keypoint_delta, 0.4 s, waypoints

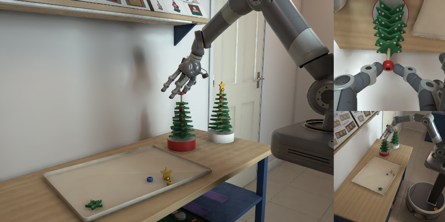R 75 176 1416, -33 88 34, -71 1 -71, 18, tips 0 -25 176, 30 102 173, 0 17 178, -30 103 172. Base. Camera 482, 0 20 98, 100 1 0

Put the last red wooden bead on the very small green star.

R500531500489500490511500512t500504499i500500500m500494498r500500500 B500500500
